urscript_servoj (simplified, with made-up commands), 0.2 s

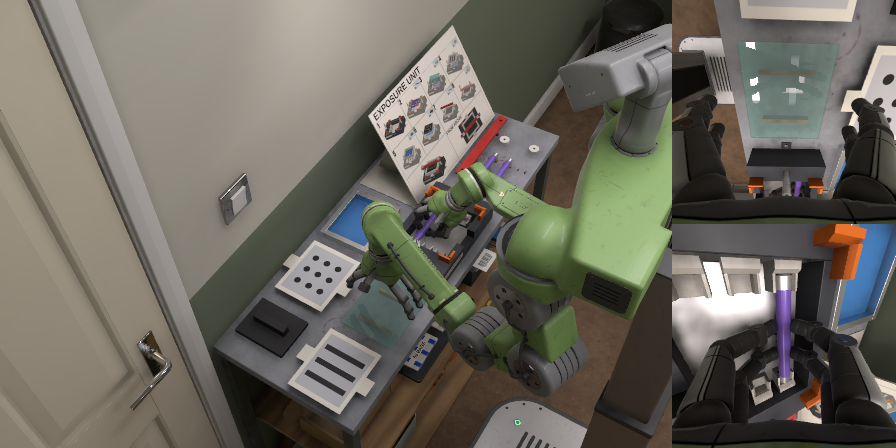R joints -3 -28 37 96 152 90 156, 489 -183 33, 48 0 -88, 88 1 48, 9, tips 18 -12 145, 18 13 145, -18 12 146, -18 -13 146. L joints -17 -19 60 72 120 147 -43, 446 89 89, 0 0 -100, 100 0 0, 126, tips 18 82 142, 18 -81 143, -18 -81 143, -18 81 143. Torso joints 785. Base. Camera -134 942 1562, 41 -50 -76, -82 -56 -7
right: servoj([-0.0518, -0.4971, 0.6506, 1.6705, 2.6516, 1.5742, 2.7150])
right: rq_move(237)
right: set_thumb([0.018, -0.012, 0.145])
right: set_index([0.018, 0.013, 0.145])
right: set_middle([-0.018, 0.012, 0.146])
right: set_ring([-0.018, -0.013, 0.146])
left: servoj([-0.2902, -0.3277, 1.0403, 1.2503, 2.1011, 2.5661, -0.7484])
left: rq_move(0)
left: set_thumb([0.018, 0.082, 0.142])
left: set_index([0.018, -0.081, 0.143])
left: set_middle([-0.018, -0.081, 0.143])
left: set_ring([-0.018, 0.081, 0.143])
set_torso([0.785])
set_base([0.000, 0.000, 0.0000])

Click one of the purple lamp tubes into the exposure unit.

right: servoj([-0.0507, -0.4977, 0.6581, 1.6721, 2.6467, 1.5898, 2.7078])
right: rq_move(235)
right: set_thumb([0.019, -0.013, 0.144])
right: set_index([0.018, 0.014, 0.145])
right: set_middle([-0.018, 0.013, 0.146])
right: set_ring([-0.018, -0.013, 0.145])
left: servoj([-0.2901, -0.3270, 1.0369, 1.2516, 2.1034, 2.5633, -0.7462])
left: set_thumb([0.018, 0.081, 0.143])
left: set_ring([-0.018, 0.080, 0.143])
set_base([0.000, 0.000, 0.0005])
